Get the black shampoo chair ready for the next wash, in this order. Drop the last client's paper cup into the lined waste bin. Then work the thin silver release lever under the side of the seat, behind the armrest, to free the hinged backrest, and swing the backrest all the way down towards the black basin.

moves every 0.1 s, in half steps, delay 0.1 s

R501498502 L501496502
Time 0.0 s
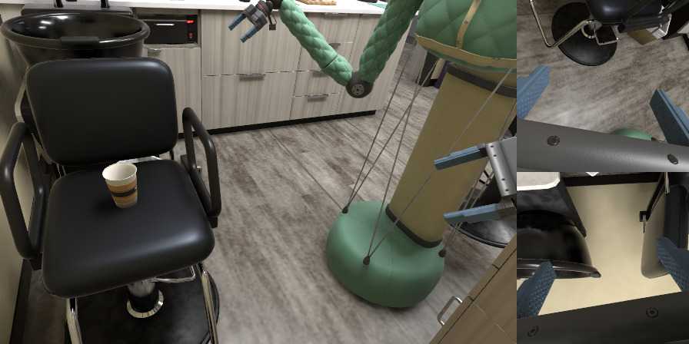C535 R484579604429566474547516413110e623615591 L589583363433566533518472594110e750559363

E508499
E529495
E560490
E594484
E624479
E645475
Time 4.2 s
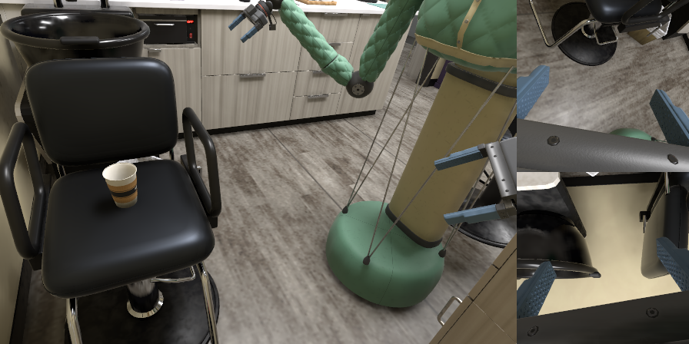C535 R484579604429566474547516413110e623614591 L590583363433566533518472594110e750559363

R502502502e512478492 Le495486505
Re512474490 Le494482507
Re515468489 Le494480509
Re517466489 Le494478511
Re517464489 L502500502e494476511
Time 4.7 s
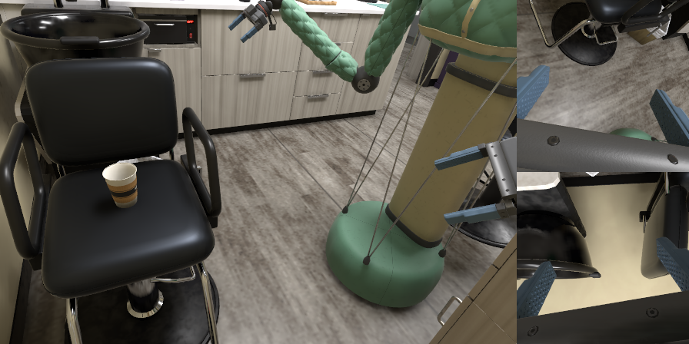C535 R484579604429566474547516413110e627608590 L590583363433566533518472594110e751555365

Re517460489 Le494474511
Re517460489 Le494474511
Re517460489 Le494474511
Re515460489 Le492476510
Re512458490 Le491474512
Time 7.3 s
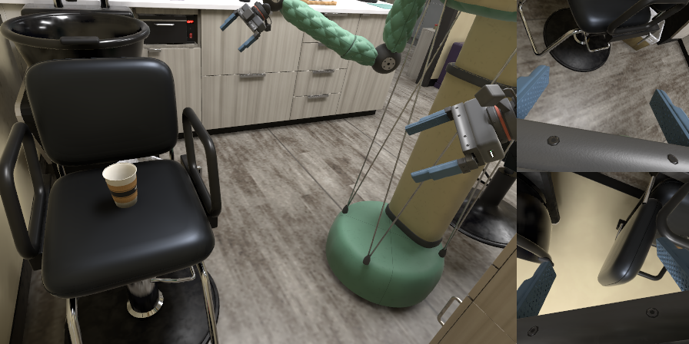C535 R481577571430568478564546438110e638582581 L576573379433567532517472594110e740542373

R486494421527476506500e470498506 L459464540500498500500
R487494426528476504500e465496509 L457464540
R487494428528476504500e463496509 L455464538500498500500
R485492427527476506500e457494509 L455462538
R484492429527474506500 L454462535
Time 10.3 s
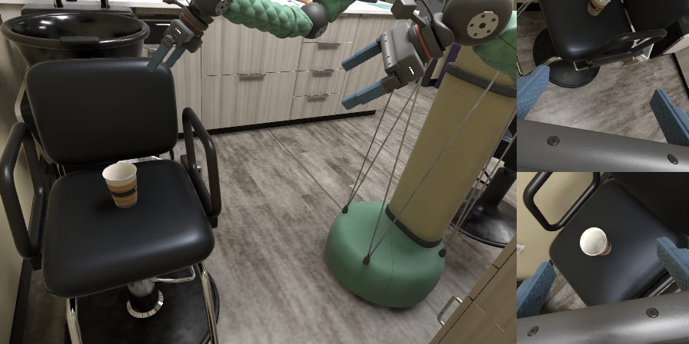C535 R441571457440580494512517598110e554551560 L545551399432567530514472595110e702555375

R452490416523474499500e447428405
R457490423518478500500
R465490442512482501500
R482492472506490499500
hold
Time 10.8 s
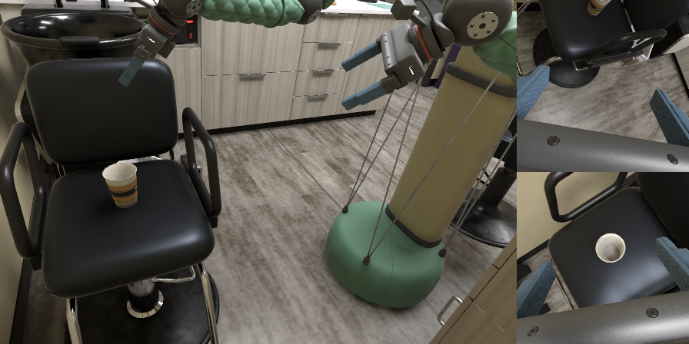C535 R430570438442581496493500600110e542535540 L545551399432567530514472595110e702555375

L501496506
hold
hold
L502498500
hold
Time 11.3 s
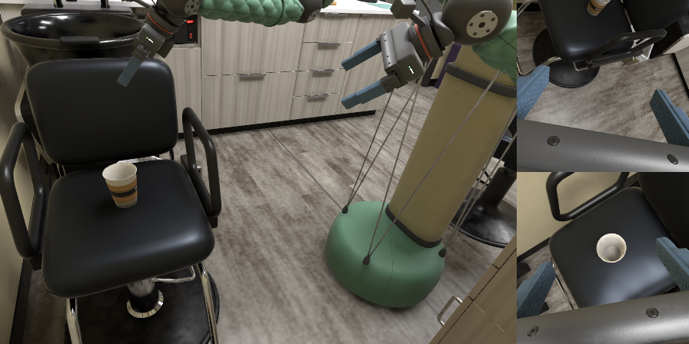C535 R430570438442581496492500600110e542534539 L545551399432567530514472595110e702555375

R501496504 L503496503
hold
hold
hold
hold
Le486512516
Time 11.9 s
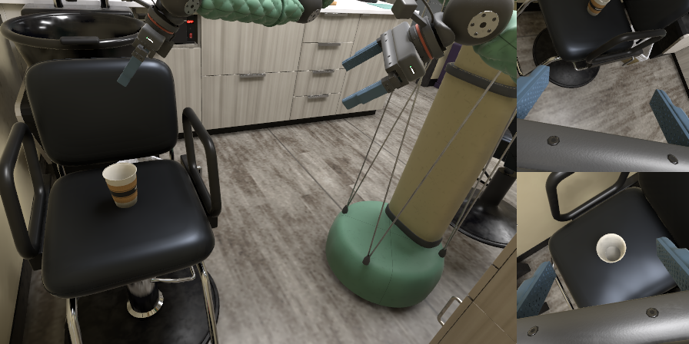C535 R430570438442581496492500600110e542534539 L545551399432567530514472595110e702555375

Le479532541
Le475546562
Le469548569
Le469544569
Le465542570
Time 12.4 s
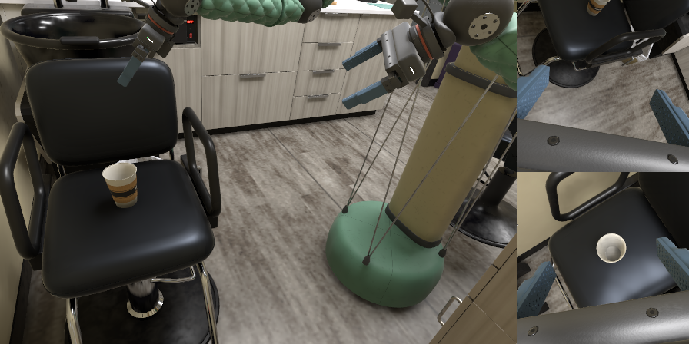C535 R430570438442581496492500600110e542534539 L545551399432567530514472595110e700562385

Le463540570
Le461536569
Le460532571
Le458530573
Le454528572
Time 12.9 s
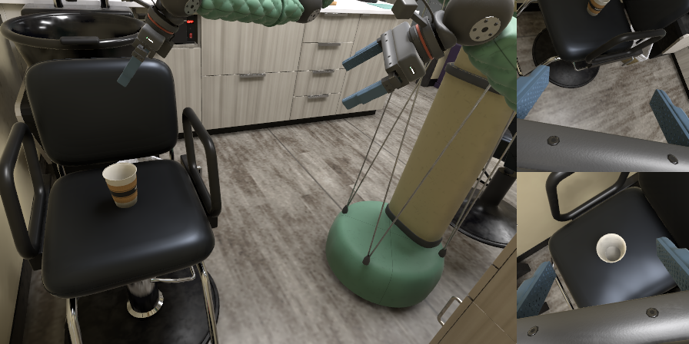C535 R430570438442581496492500600110e542534539 L545551399432567530514472595110e693572404

Le452526572
Le452522572
Le450518571
L502496502498498500500e449514569
Le449510567
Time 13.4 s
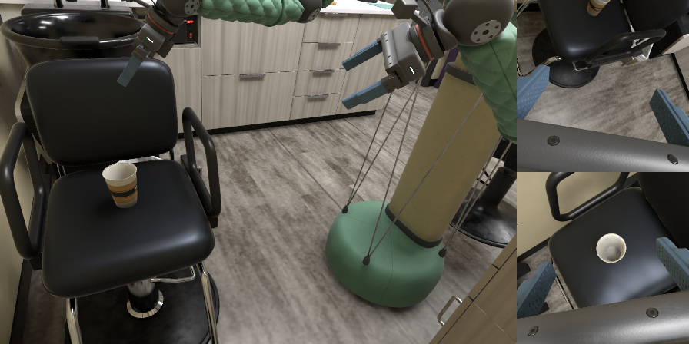C535 R430570438442581496492500600110e542534539 L545551399432567530514472595110e684579424

Le463506541
L502498502500500500500
hold
hold
hold
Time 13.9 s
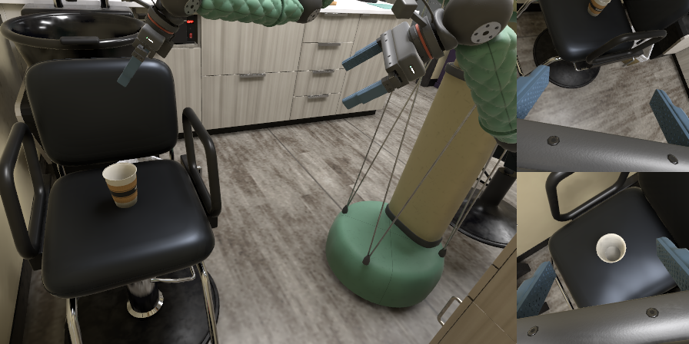C535 R430570438442581496492500600110e542534539 L545551399432567529514472595110e678581434

hold
L499498504
R501504504e497498487 L499504504e486506497
R502516502e497510487 L502514502e488516498
R502528502e497522487 L502526502e489530496
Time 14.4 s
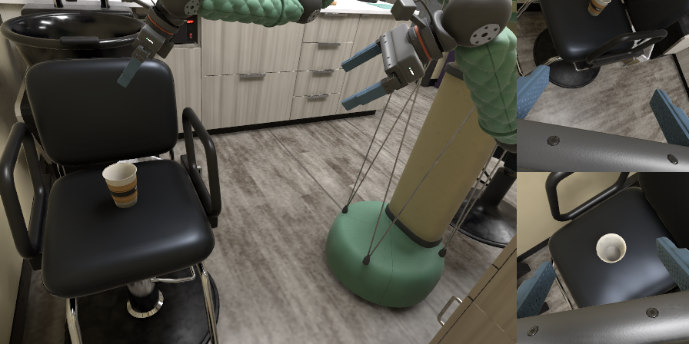C535 R430571438442581496492500600110e542535539 L545552399432567529514472595110e678581434

R502536502e497532487 L502538502e489538496
R502544502e499538487 L502546502e493542496
R502550502e499538485 L502550502e497542497
R502548502e499538485 L502548502e495542497
R502542502e499536487 L502542502e491542496
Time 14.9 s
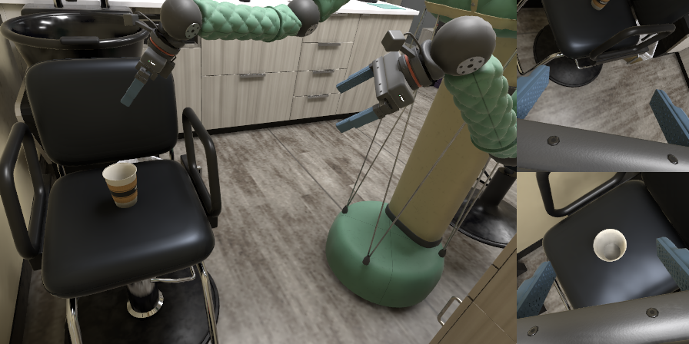C535 R430583438442581496492500600110e542545539 L545564399432567529514472595110e678591434

R502540502e497536487 L502540502e489542496
R502540502e497536487 L502540502e489542496
R502540502e497538487 L502542502e491544496
R502542502e499538487 L502542502e491544496
R502542502e499538487 L502542502e491544496
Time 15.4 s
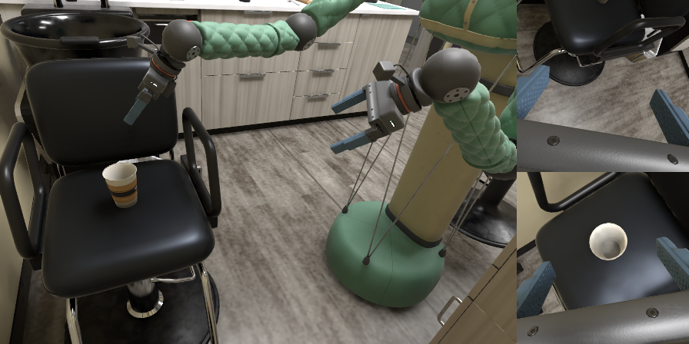C535 R430595438442581496492500600110e542556539 L545576399432567529514472595110e679603434

R502540502e499536487 L502540502e491542496
R502540502e499536487 L502542502e491542496
R502540502e499536487 L502542502e491542496
R502538502e497536487 L502538502e489542496
R502538502e497536487 L502538502e489542496
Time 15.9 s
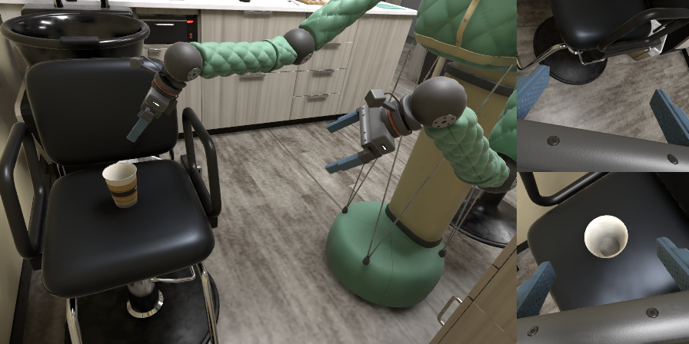C535 R430606438442581496492500600110e542568539 L546588399432567529514472595110e679614434

R502542502e499538487 L502542502e491542496
R502542502e499538487 L500542502e491542496
R502538502e497536487 L500538502e489540496
R502534502e496536489 L502534502e489542496
R502526502e494534489 L502526502e485540495
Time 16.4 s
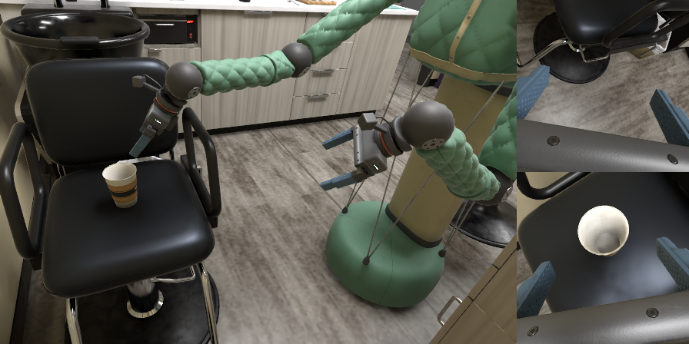C535 R430618438442581496492500600110e542579539 L545599399432567529514472595110e678626434

R500516502e496520489 L502516502e485526495
hold
hold
R503496503
hold
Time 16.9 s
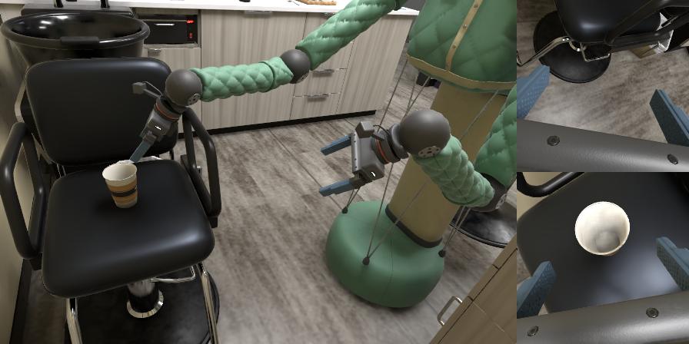C535 R430621438442581495492500600110e542585539 L545602399432567529514472595110e677632434

hold
R490520500
R478542497
R468562497
R460572496
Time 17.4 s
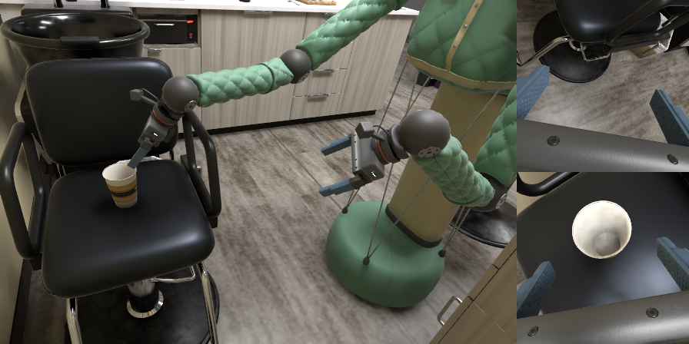C535 R428625438442581496492500600110e542584537 L546602399432567529514472595110e677632434

R456576497
R456570497
R464556498
R471540500
R479530504
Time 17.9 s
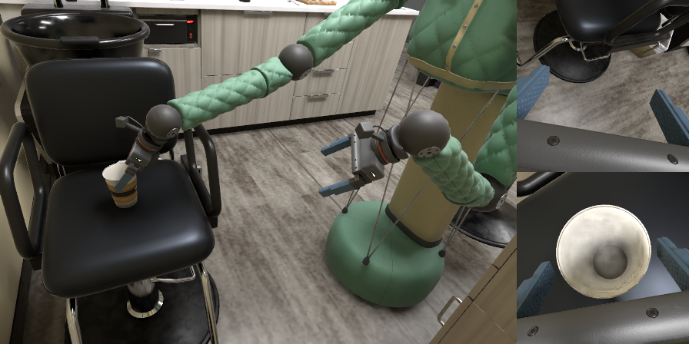C535 R416645436442582496492500600110e540577524 L545602399432567529514472595110e677632434

R487522503
R493508505
hold
hold
R505494505500500500471
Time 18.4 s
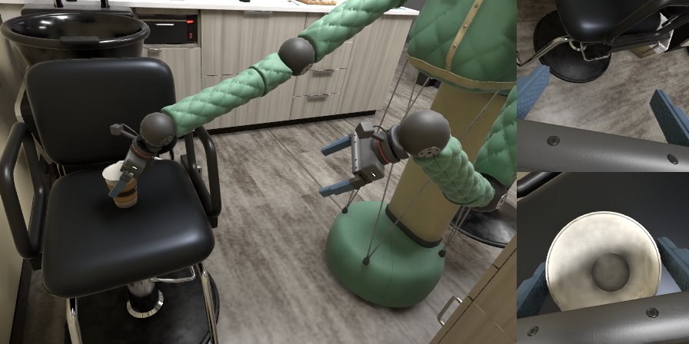C535 R412650436442581496492500600110e539570516 L546602399432567529514472595110e678632434

hold
hold
hold
hold
hold
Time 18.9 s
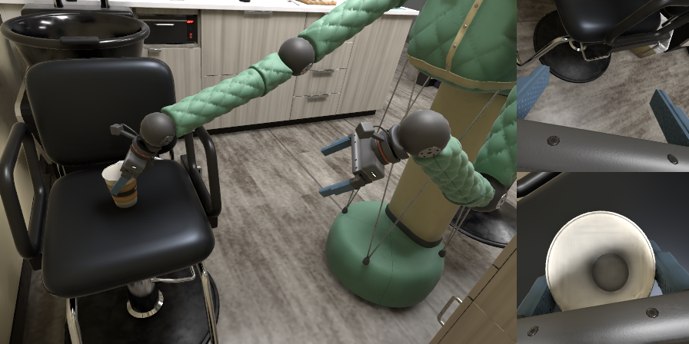C535 R412650436442581496492500600084e539570516 L546602399432567529514472595110e678632434

hold
hold
hold
R507494506
hold
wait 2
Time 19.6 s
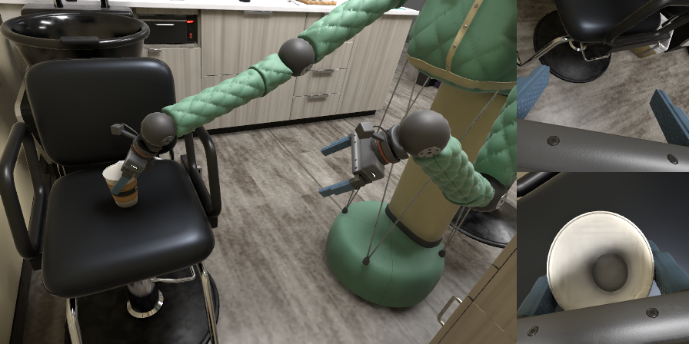C535 R412650436442581496492500600082e539571517 L545602399432567529514472595110e678632434

R508470502500500500497
R510442502500500500496
R513414505498500502509 L502496502
R516398510e487508540
R523386517500500500497e486506546
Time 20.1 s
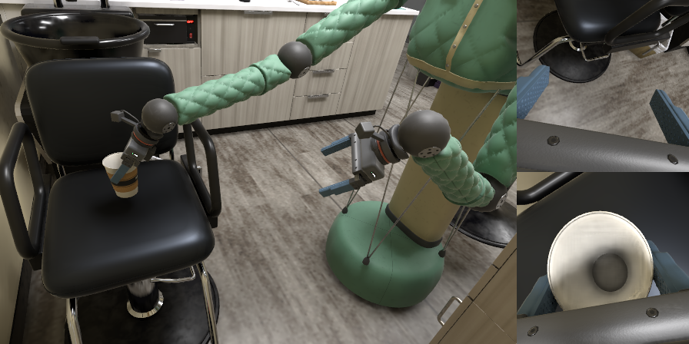C535 R414637436442581495492500600081e539575523 L545602399432567529514472595110e678632434

R526386524500500500509e487504544
R531388535e489510551
R535394546500500500509
R540406560
R545416569500500500500
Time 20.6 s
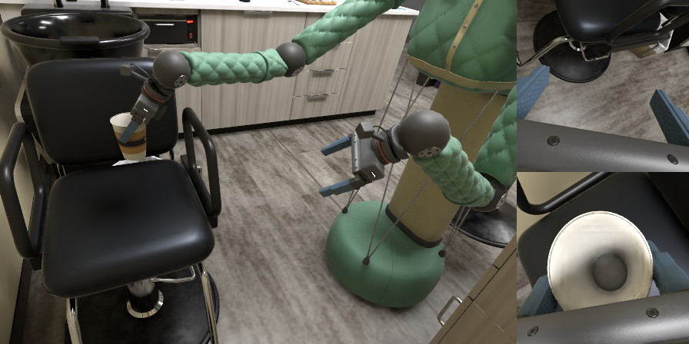C535 R422610445441581495492500600081e537580541 L546602399432567529514472595110e678632434

R548426582
R549436586
R552448593500500500500
R553456599500500502500e513520591
R554470601e517520594
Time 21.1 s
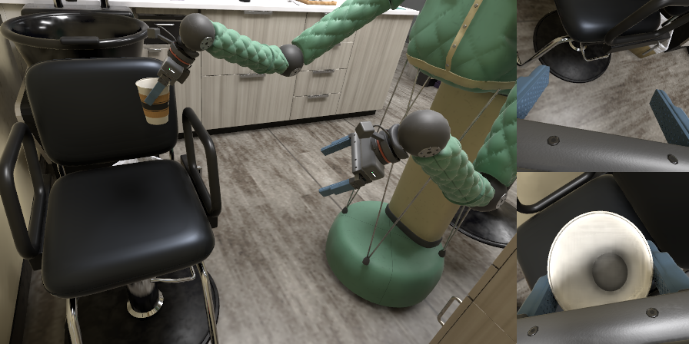C535 R435593466441580495491500600080e539587562 L545602399432567529514472595110e678632434

R553474605e521518594
R553482607e527518594
R550486609502502502500e531516596
R546494610e534512599
R540500609
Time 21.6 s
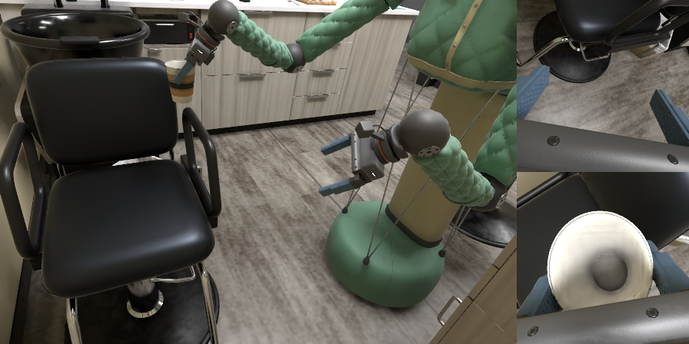C535 R448588493439579495492500600080e546592589 L545602399432567529514472595110e677632434

R531506613500500500500
R525514612
R514524609500500502500
R503536611
R489548602500500502500
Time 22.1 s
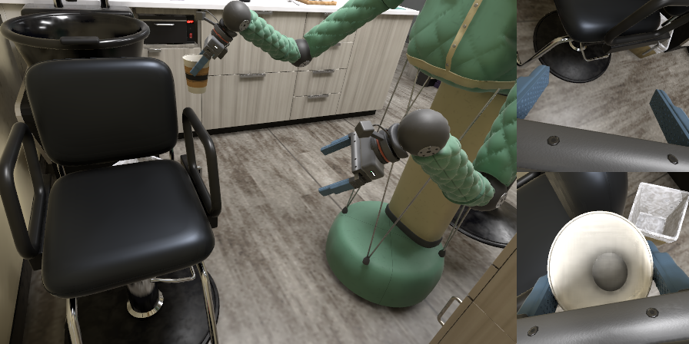C535 R454592522439579495492500600080e558593616 L545602400432567529514472595110e677631434

R474556593e535488567
R463566580
R451570575502500502500
R444574560
R440576553500500502500
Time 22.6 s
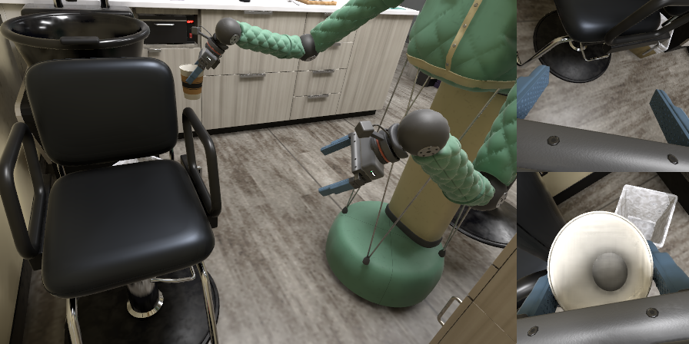C535 R445609544438578495492500600080e567591633 L545602400432567529514472595110e677631433

R435576547500500502500
R431574545
R430570542500500502500
R428570542
R421572543500500502500
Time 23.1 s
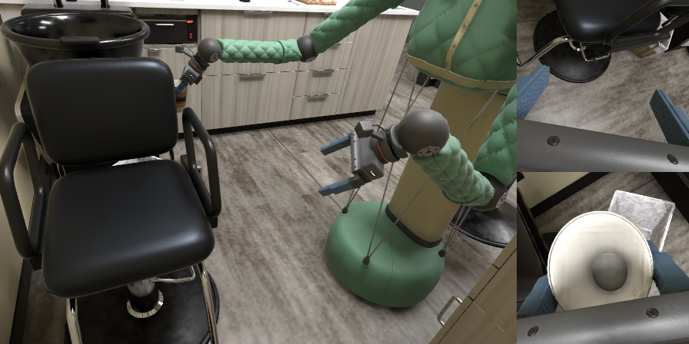C535 R429628556437578494491500600080e567592631 L545602400432567529514472595110e677631433

R420568538501500504500
R419564536
R417560535
R411558534
R411556532
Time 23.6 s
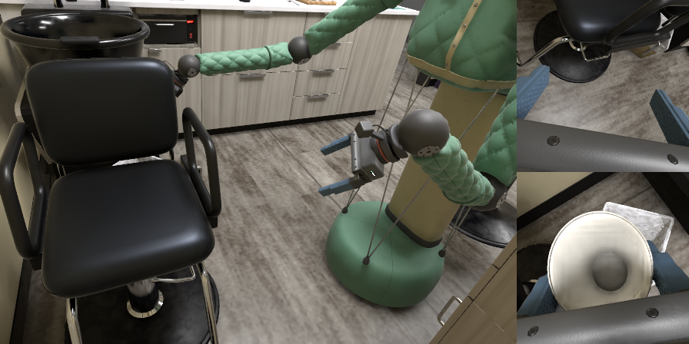C535 R405649568436577494491500600080e558591620 L545602400432567529514472595110e677631433

R412552528500500502500
R415546527
R428534520
R442524512
R466510507
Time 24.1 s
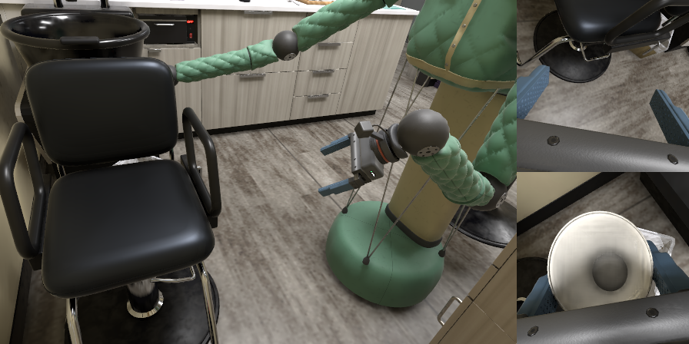C535 R383663576436576494491501600080e540582598 L545602400432567529514472595110e678631433

R488498499
hold
hold
R506490499
R505494497e483486476 L500500498
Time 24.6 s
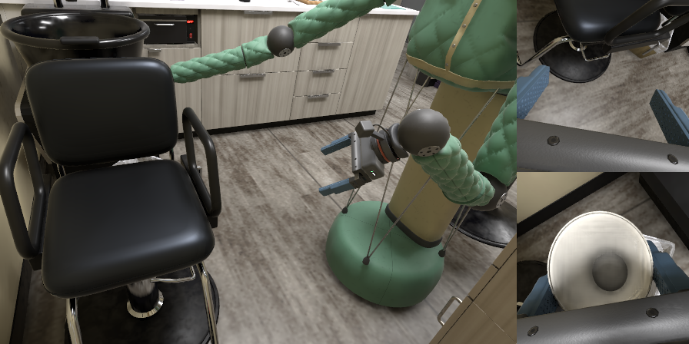C535 R379664576436576494491500600080e533577590 L545602400432567529514472595110e678631434

R505502497e483492476 L500506498e491508496
R504510499e485504474 L502516498e491518496
R506518501e487514475 L504524499e492526498
R506526499e487524477 L502532500e492534498
R506534499e485526474 L502540500e492540498
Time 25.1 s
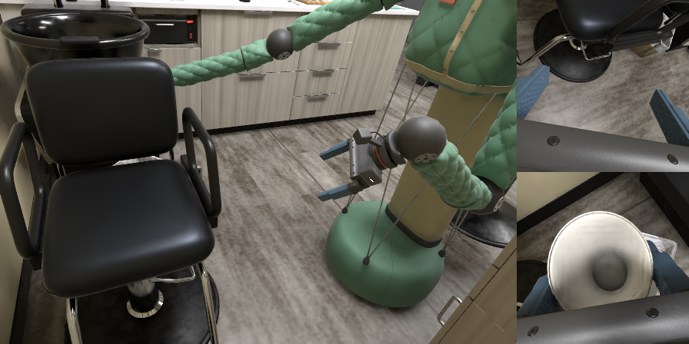C535 R379669576436576494491500600080e533579589 L545606399432567529514472595110e678635433

R506542499e482526468 L502548498e496542499
R506546499e480524461 L502552498e498542500
R507540497e483526466 L502544498e495542497
R507536497e484526470 L502542498e495542497
R506532499e487530477 L502538498e493542496
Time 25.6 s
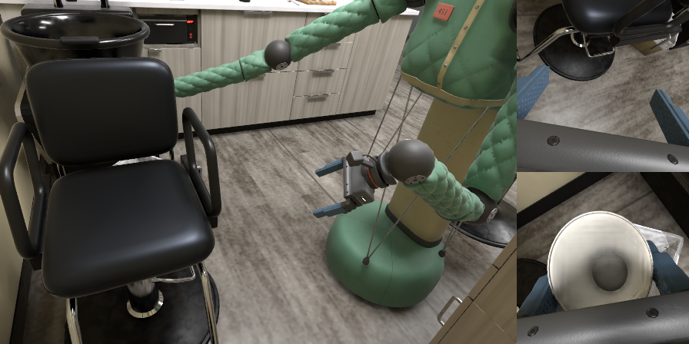C535 R379681576436576494491500600080e532589588 L545619399432567529514472595110e678646434

R506532499e489530477 L502538500e490542498
R508536500e489532477 L502540500e492544498
R507538497e485530472 L502544498e494542499
R506534499e487530477 L502540498e493542496
R506534499e487530477 L502542498e492542498
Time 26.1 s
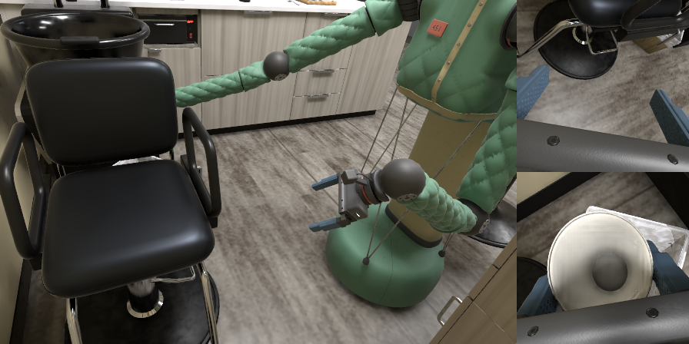C535 R379693576436576494491500600080e532601587 L545631399432567529514472595110e678657434

R508534500e488530479 L502538500e492542498
R507534497e489530477 L502540500e492542498
R506534499e487530477 L502540498e493542496
R506534499e488532479 L502540498e493542496
R506538499e489532477 L502542498e495544497
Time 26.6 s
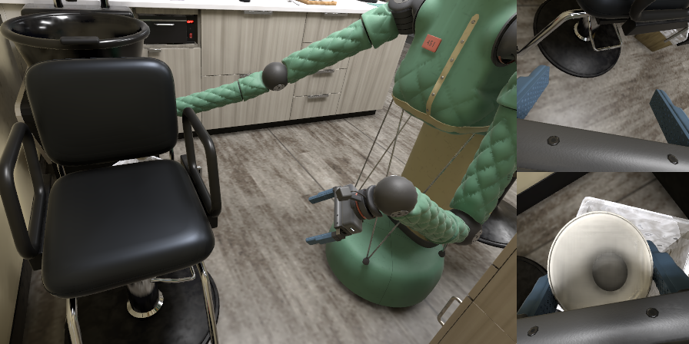C535 R379704576436576494491500600080e532612587 L545642399432567529514472595110e678668434

R506538499e489532477 L502542500e492544498
R506538499e489534475 L502544500e494544499
R506536499e489532477 L502540500e494542499
R508536500e490532479 L502542498e495542497
R506534499e490532479 L502540498e494542499
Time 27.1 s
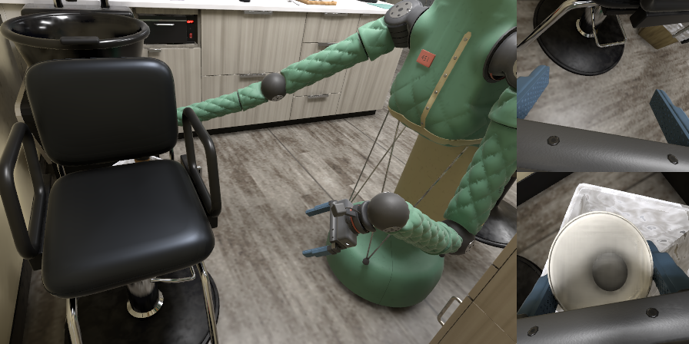C535 R379716576436576494491500600080e531623587 L545653400432567529514472595110e678680434

R506536501e488532479 L502540498e494542499
R506536499e488532479 L502540500e492544498
R506536499e490534479 L500542498e495542497
R506534499e492536480 L500540498e495542497
R506532499e490532479 L502538498e494542499
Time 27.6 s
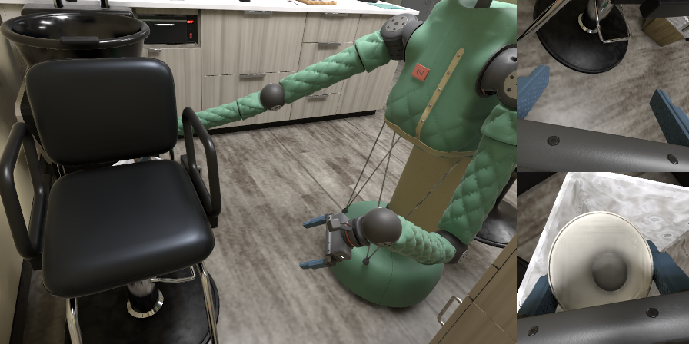C535 R379727576436576494491500600080e531635587 L545664399432567529514472595110e678691434

R506532499e491532484 L502538500e494542499
R506524499e495536493 L502530500e491540496
R506516499e497532495 L502520500e489534496
R506508501e492514488 L502512500e490520498
Re488496479
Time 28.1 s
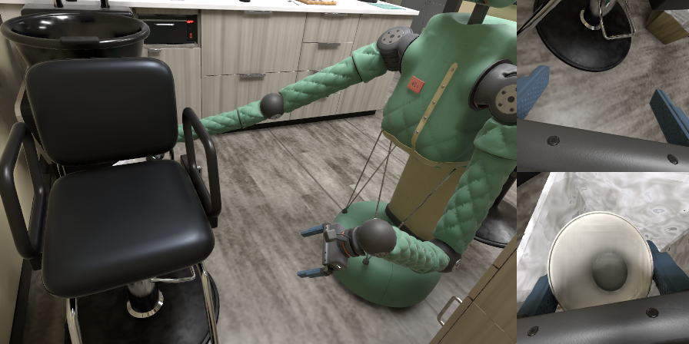C535 R379735576436576494491500600080e532646589 L545673400432567529514472595110e677702433

L502500498
R504494499
hold
hold
R506494499500500500530
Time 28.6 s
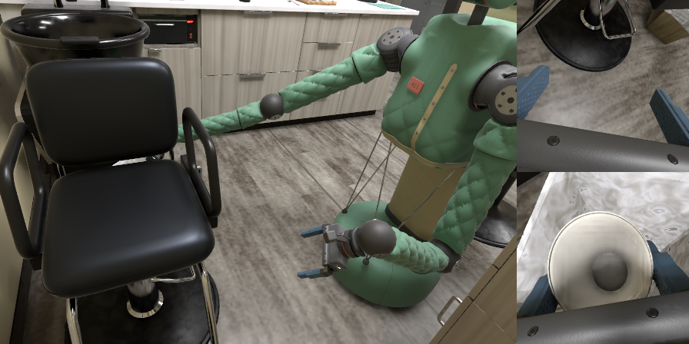C535 R379735576436576494491500600080e532647588 L545673399432567529514472595110e677703433

hold
hold
R504492499
R508490502
R522476513
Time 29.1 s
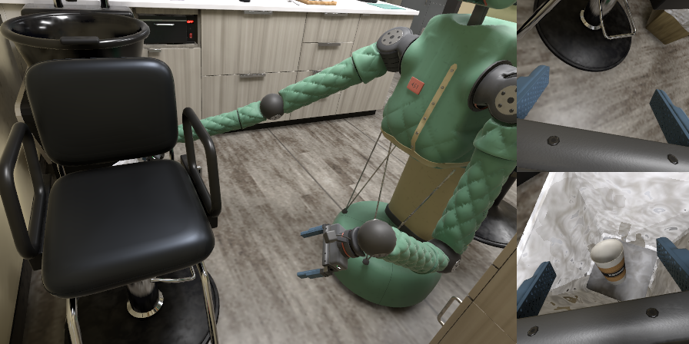C535 R379735576436576494491500600110e532647589 L545673399432567529514472595110e677703433

R542464525
R564454526500498502500
R578448510499496504500
R591448493499496504500 L500500498
R600452474499494504497
